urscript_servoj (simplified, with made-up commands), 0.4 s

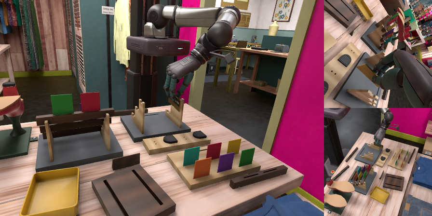R joints -33 88 -79 85 48 62 52, 526 -191 146, -24 -1 -97, -7 -100 3, 0, tips 15 40 125, 23 55 125, 6 53 126, -10 43 56, -22 42 51. Torso joints 811. Base. Camera 1051 -581 355, -78 51 -36, 52 85 6
servoj([-0.5823, 1.5429, -1.3733, 1.4838, 0.8333, 1.0866, 0.9136])
rq_move(255)
set_thumb([0.015, 0.040, 0.125])
set_index([0.023, 0.055, 0.125])
set_middle([0.006, 0.053, 0.126])
set_ring([-0.010, 0.043, 0.056])
set_little([-0.022, 0.042, 0.051])
set_torso([0.811])
set_base([0.000, 0.000, 0.0000])

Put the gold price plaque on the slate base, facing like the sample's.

servoj([-0.4561, 1.5748, -1.3729, 1.4212, 0.8240, 1.4289, 1.2997])
rq_move(254)
set_thumb([0.017, 0.058, 0.118])
set_index([0.022, 0.046, 0.122])
set_middle([0.005, 0.042, 0.120])
set_ring([-0.011, 0.042, 0.056])
set_little([-0.021, 0.041, 0.052])
set_torso([0.808])
set_base([0.000, 0.000, -0.0001])
